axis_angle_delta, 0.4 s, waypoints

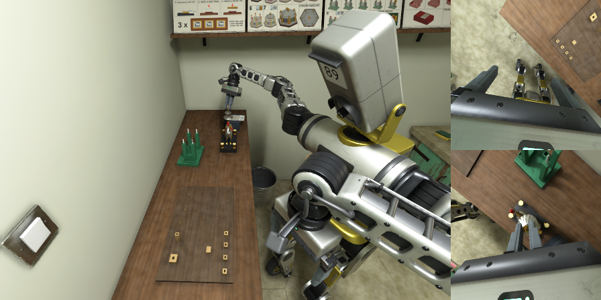R 67 -722 262, 33 12 -94, 37 -93 1, 13. L 379 141 378, 0 0 -100, 0 -100 0, 110. Base. Camera 596 275 809, -36 -71 -61, -88 47 -3

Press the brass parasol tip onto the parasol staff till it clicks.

right position: 0.0 -0.1 -1.4; rotation: 0.42 0.91 0.00 0.4; gripper: 0.0
left position: 0.0 -0.1 0.0; rotation: 0.96 0.28 0.04 0.1
base: 0.0 0.0 0.0
